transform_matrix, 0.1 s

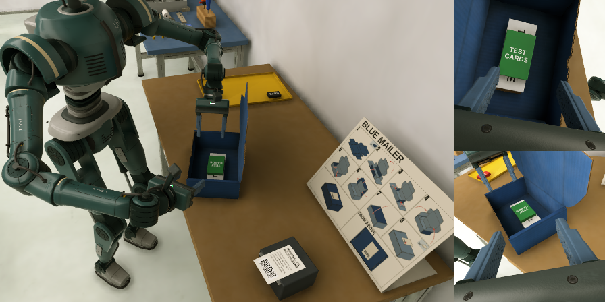R 535 -206 1046, 0 93 -37, 100 1 0, 65. L 455 76 980, 20 -46 -86, -92 -39 -1, 72. Base. Camera 904 -804 1763, -30 69 -66, 90 44 4
right matrix: -0.006 1.000 -0.004 0.535 0.366 0.006 0.930 -0.206 0.930 0.004 -0.366 1.046; gripper: 0.065
left matrix: 0.331 -0.922 0.199 0.455 -0.797 -0.386 -0.463 0.076 0.504 -0.005 -0.863 0.980; gripper: 0.072
base: 0.000 0.000 0.000

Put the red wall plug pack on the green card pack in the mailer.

right matrix: -0.006 1.000 -0.004 0.535 0.367 0.006 0.930 -0.206 0.930 0.005 -0.367 1.046
left matrix: 0.361 -0.912 0.196 0.411 -0.790 -0.410 -0.455 0.124 0.496 0.009 -0.868 0.982; gripper: 0.078
